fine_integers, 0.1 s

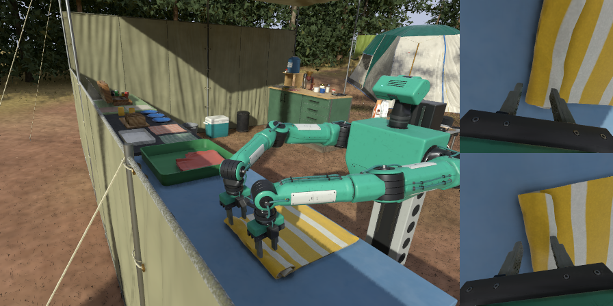R 769 -133 71, -14 1 -99, -99 0 14, 47. L 780 63 71, -14 1 -99, -99 1 14, 48. Base. Camera 1278 626 670, -49 -80 -34, -86 51 3
76933,-13322,7140,21524,-21564,-1634,4746,78040,6290,7100,21406,-21641,-1609,4766,0,0,0

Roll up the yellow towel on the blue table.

76893,-13245,7021,21510,-21579,-1640,4746,78000,6207,6987,21395,-21645,-1611,4766,-16,18,0
